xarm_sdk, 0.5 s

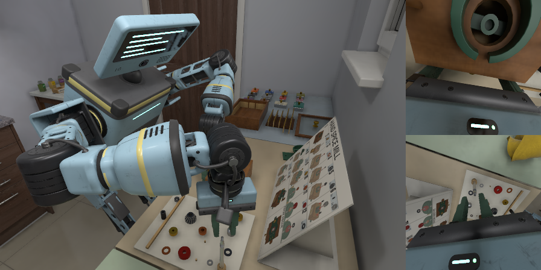R 599 -325 161, 0 0 -100, -86 -51 1, 25. L 433 4 30, 0 1 -100, 1 -100 -1, 110. Base. Camera 704 -645 577, -37 80 -48, 91 41 -3
right.set_servo_cartesian([599.1, -325.2, 161.4, 179.7, 0.0, -59.4])
right.set_gripper_position(195)
left.set_servo_cartesian([432.8, 3.9, 29.8, -179.6, 0.2, 0.4])
left.set_gripper_position(850)
base.move(0.0, 0.0, 0.0)

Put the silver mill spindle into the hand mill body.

right.set_servo_cartesian([595.9, -328.7, 99.7, 179.7, 0.0, -59.4])
left.set_servo_cartesian([430.8, 30.3, 94.8, -179.6, 0.1, 3.6])
